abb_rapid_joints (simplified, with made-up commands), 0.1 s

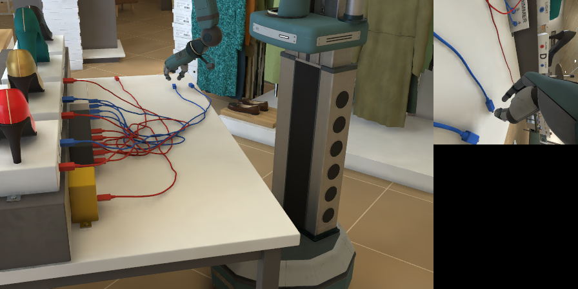R joints 58 57 136 -63 -50, 268 -362 44, -20 -55 -81, 94 -34 0, 11, tips 15 29 125, 15 65 125, 7 44 74. Torso joints 699. Base. Camera 1215 1303 628, -52 -75 -41, -83 56 2
MoveAbsJ [57.9,57.1,136.2,-63.2,-50.1], v10, fine, tool0;
g_MoveTo 10.6;
Set_thumb [15.5,28.9,124.8];
Set_index [15.0,65.1,125.5];
Set_middle [6.6,43.9,74.4];
Set_torso [699.0];
Set_base [0.0,0.0,0.0];

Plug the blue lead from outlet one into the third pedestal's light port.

MoveAbsJ [58.0,57.6,135.5,-62.5,-49.4], v30, fine, tool0;
Set_thumb [15.3,29.0,124.8];
Set_index [15.3,64.7,125.4];
Set_middle [6.6,44.0,74.6];
